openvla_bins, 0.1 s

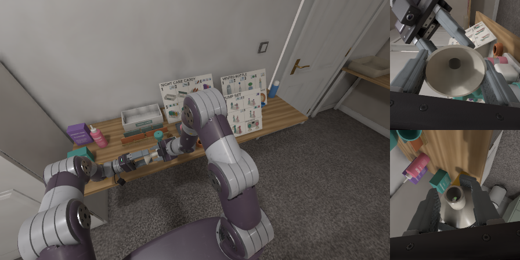R -195 117 757, -74 28 61, 32 95 -4, 45. L -229 129 750, 93 -30 24, -3 56 83, 75. Base. Camera 815, 0 -70 -71

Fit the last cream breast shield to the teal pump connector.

130 126 125 128 128 128 123 128 128 128 128 128 128 176 128 128 128
